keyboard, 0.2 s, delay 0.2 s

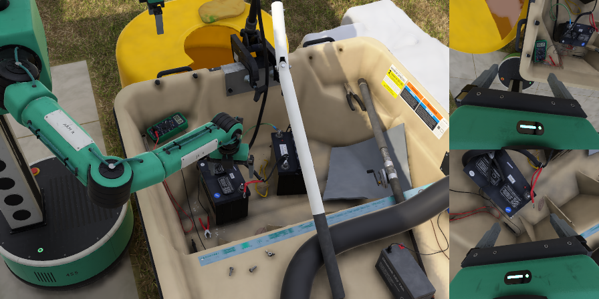R 13 1158 979, 8 99 6, 98 -7 -17, 110. L -227 856 1364, 0 100 0, 31 0 -95, 110. Camera 1436, -1 73 68, 100 1 0

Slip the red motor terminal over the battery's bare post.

R> d10 f22 w2 x59
